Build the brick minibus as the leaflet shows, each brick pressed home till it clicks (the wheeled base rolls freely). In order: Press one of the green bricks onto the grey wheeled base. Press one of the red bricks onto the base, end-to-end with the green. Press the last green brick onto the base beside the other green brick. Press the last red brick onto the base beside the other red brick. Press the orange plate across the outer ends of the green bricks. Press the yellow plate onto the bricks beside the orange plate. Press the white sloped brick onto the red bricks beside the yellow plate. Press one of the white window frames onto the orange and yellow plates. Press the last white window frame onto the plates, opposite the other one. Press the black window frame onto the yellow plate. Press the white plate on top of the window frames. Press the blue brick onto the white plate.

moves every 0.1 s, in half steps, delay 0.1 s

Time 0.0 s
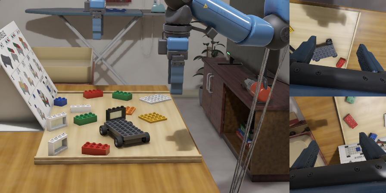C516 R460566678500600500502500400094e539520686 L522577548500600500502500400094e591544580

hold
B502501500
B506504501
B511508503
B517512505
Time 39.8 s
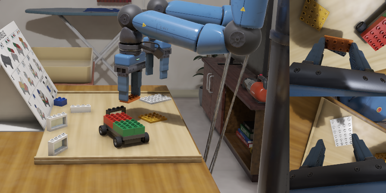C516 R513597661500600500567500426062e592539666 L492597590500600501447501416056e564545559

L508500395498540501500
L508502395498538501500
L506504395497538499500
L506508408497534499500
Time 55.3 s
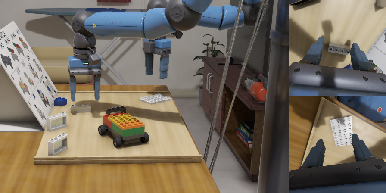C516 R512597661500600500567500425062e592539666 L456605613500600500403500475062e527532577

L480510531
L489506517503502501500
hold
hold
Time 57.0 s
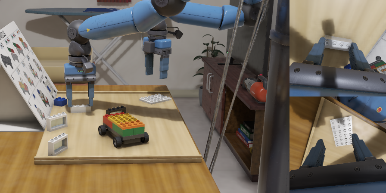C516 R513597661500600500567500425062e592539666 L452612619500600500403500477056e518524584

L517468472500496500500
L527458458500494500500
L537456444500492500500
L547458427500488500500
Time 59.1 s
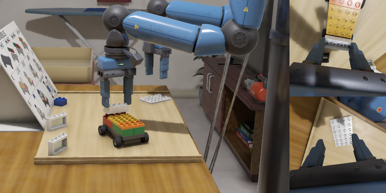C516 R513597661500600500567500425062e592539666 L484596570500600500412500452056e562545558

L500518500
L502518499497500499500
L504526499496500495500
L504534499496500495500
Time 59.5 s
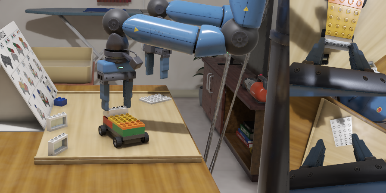C516 R513597661500600500567500426062e592539666 L483598570500600499412500452056e562544558

L506532498
hold
L507534495
hold
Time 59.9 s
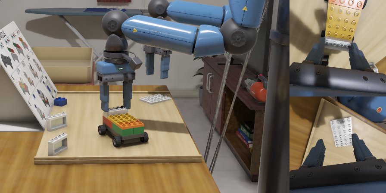C516 R513597661500600500567500425062e592539666 L483599570501600498412500452056e561544558

hold
hold
L503516497502500499500
L501502497505500502511
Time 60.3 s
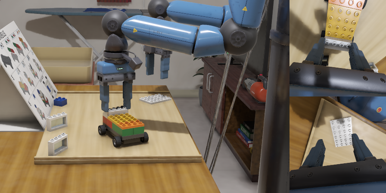C516 R513597661500600500567500426062e592539666 L483599570501600498412500452056e561544558

L501498497
hold
hold
L501498502
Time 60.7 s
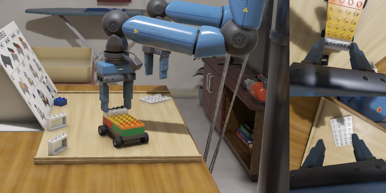C516 R512597661501600500567500426062e592540666 L483599570501600500412500452066e562545558

hold
hold
L500494500
L498488501
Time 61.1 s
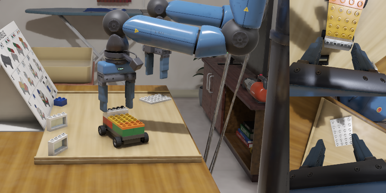C516 R513597661500600500567500425062e592539666 L483599570500600500412500452067e562545558

L486484503500496500500
L472482504500492500500
L455486506500488500500
L440492510500484500500
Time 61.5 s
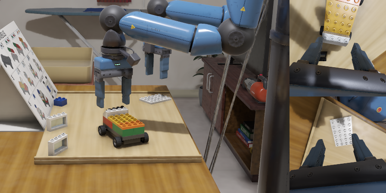C516 R513597661500600500567500425062e592539666 L480595570500600500414500450067e559544558

L421500512500480500500
L409508515500478500500
L405514514500476500500
L408518515501476502500
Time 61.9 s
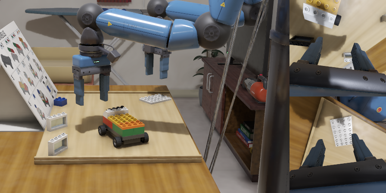C516 R513597661500600500567500425062e592539666 L464595573501600500422500437067e542541561

L419520513501480502500
L433520510500484500500
L450520508501488502500
L466516506499490503500
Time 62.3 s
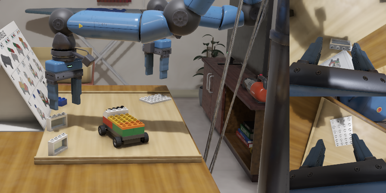C516 R512597661500600500567500426062e592539666 L445600576501600500433501426067e523532564

L484508502
hold
hold
hold
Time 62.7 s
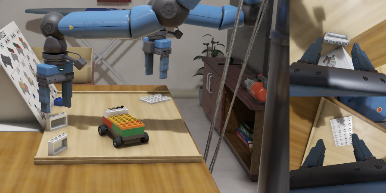C516 R512597661500600500567500426062e592539666 L441602577500600500436500423067e518529565

L501518502
L500536504500502500500
L500540504
L499536503
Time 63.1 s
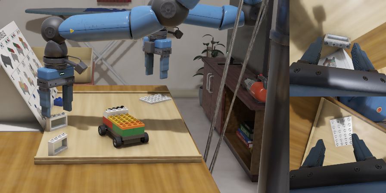C516 R513597661500600500567500425062e592539666 L441606577500600500436500423067e517528565

L500524500
L502512499500500500484
L500504500
hold
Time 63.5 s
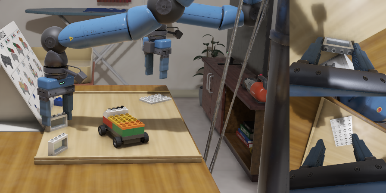C516 R512597661500600500567500425062e592539666 L441612577500600500435500424067e515526566

L500500500
hold
hold
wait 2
L512484493500492500500
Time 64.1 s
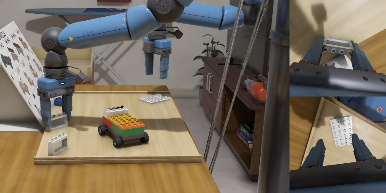C516 R513597661500600500567500425062e592539666 L441612577500600500435500424062e515526566

L526466484500482500500
L542456476500470500500
L555450469500460500500
L568448460500450500500
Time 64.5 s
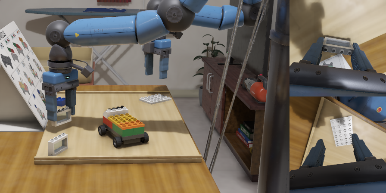C516 R512597661501600500567500426062e592539666 L446606574500600500446500416062e524532563

L581448453499442498500
L586450451501438497500
L586456451501438497500
L586468451499438498500
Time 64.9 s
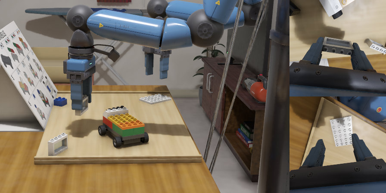C516 R513597661500600500567500425062e592539666 L462594565500600500485500401062e542541559

L582482452499438498500
L572502458499446498500
L560518467500456500500
L546526474500466500500
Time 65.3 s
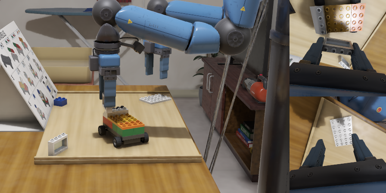C516 R513597661500600500567500425062e592539666 L480590554500600500530500405062e559544556

L532526482499476498500
L515516490
hold
L500500500500500500500
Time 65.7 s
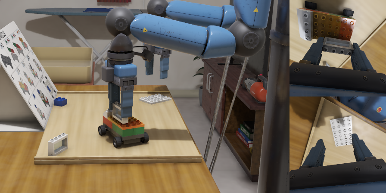C516 R513597661500600500567500425062e592539666 L487595550501600500547500412062e566545556

hold
hold
L500502500500498500500
L498504501
L498510501
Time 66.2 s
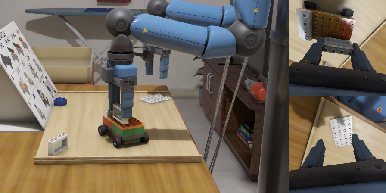C516 R513597661500600500567500426062e592539666 L487596550501600500548500412062e566545556

L500516500
L503516501
L503516501
L504516499499500498500
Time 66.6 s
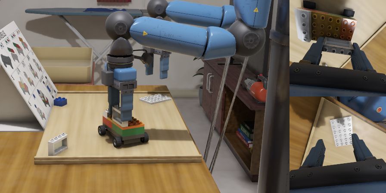C516 R513597661500600500567500426062e592539666 L487598550501600500548500412062e566545556

L504520499
L504522499
hold
hold
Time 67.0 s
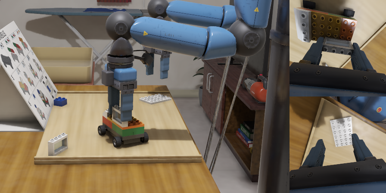C516 R513597661500600500567500425062e592539666 L487598550500600500548500412062e566545556

L504510499
L502502499500500500512
L502500499
hold
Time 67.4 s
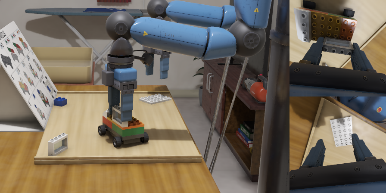C516 R513597661500600500567500425062e592540666 L487598550500600500548500412062e566545557

hold
L500494500
L500482500
L497470499500502500505
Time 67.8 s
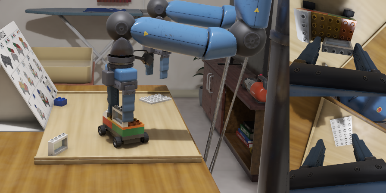C516 R513597661500600500567500425062e592539666 L487597550500600500548500412074e567545556

L487464494500508500500
L474464488500518500500
L461474481500528500500
L448490475500536500500
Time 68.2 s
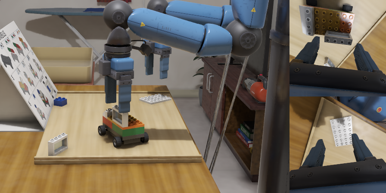C516 R513597661500600500567500425062e592539666 L484590549500600500542500409079e563545556

L430506468500548500500
L419518462500556500500
L417528461500558500500
L419534462500558500500
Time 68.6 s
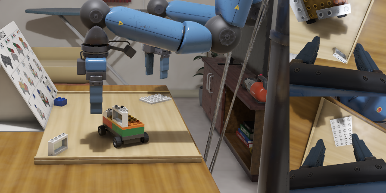C516 R513597661500600500567500425062e592539666 L470591542500600500508500400079e548542554

L428536467498552501500
L440534471499542503500
L456530480501532502500
L471526485501522502500
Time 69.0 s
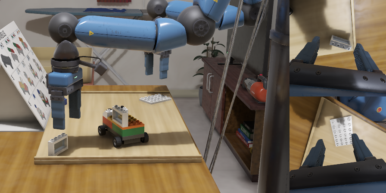C516 R512597661500600500567500425062e592539666 L454599534501600500469500405079e532536549

L485516493498512501500
hold
hold
hold
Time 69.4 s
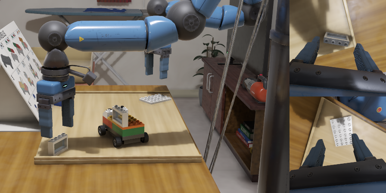C516 R512597661500600500567500425062e592539666 L449602533501600500458500409079e527534548

L499516503
L500534506
L500540504500502500500
L501538502
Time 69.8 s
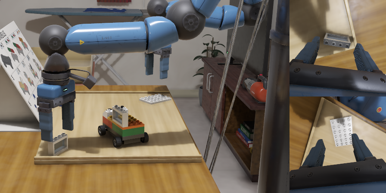C516 R513597661500600500567500425062e592539666 L449606533500600500459500409079e527534548

L501526502
L501512502501500502472
L500504500
hold
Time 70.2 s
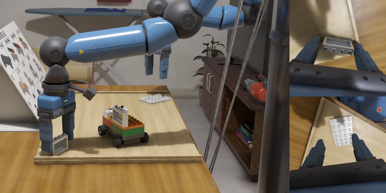C516 R512597661500600500567500425062e592539666 L449612534500600500458500409079e525533548

hold
hold
hold
hold
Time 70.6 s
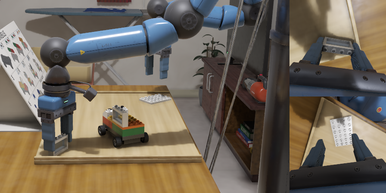C516 R513597661500600500567500425062e592539666 L449612534499600500458500409063e526533548

hold
L515474507500490500500
L533446515500482500500
L551424523500474500500
L564408529501466497500
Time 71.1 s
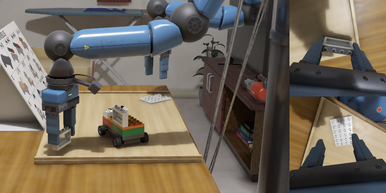C516 R512597661501600500567500426062e592539666 L453607535499600500464500407062e531536550

L582414537501454497500
L599430546500444500500
L607444552500442500500
L609454551501440497500
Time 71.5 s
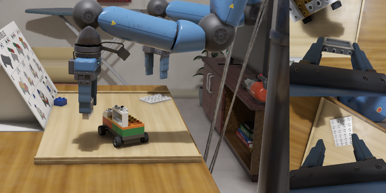C516 R513597661500600500567500425062e592539666 L470588543499600500497499400062e549543554

L599478546501446497500
L582506537502454499500
L562536528502464499500
L544560520500476500500
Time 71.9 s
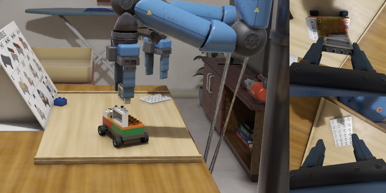C516 R513597661500600500567500425062e592539666 L492584553499600500537500407062e569545557

L526558512500488500500
L510540505
L501520502500498500500
hold
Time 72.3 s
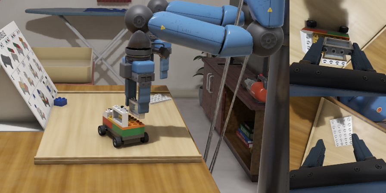C516 R513597661500600500567500425062e592539666 L498595556499600500547500412062e578545557

hold
hold
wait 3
L499502498
L499504498
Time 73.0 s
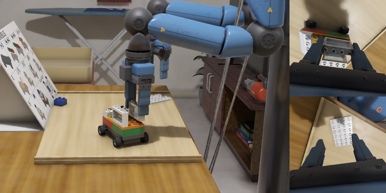C516 R513597661500600500567500425062e592539666 L498596556499600500548500412062e578545557

L500510500
L501514502
L502514499
L502518499501500497500
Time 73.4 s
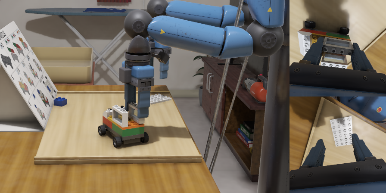C516 R513597661500600500567500425062e592539666 L498597556499600499548500412062e578545557

L502518499
L504520499
L504522499
hold
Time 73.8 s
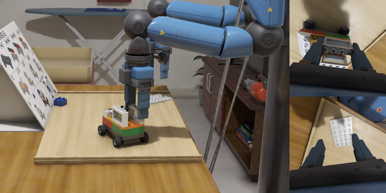C516 R513597661500600500567500425062e592539666 L498598556500600500548500412062e577545557

hold
hold
L502510499
L502502499500500500512
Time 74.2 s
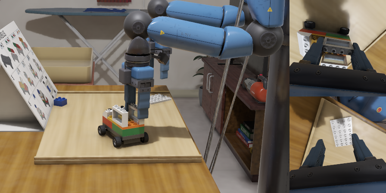C516 R513597661500600500567500425062e592539666 L498598556500600500548500412062e577545557

L502498499
hold
hold
L500496500
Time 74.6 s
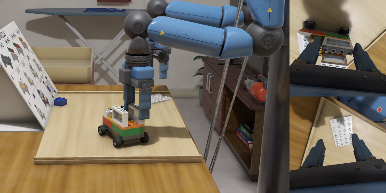C516 R512597661500600500567500426062e592540666 L498598556500600500548500412074e578545557

L500478500
L499458503500502500505
L495454510500510500500
L491460522500520500500
